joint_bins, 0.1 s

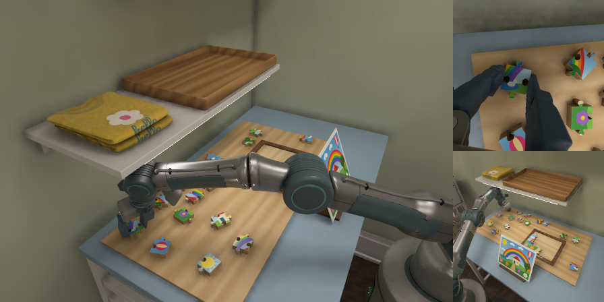R joints -39 67 31 -18 68 -127, 720 472 28, 38 -6 -92, -16 -99 0, 44. Torso joints 18. Base. Camera 80 747 694, 60 -59 -54, -71 -71 -1

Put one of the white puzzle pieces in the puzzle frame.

128 129 125 129 131 127 98 128 128 128 128
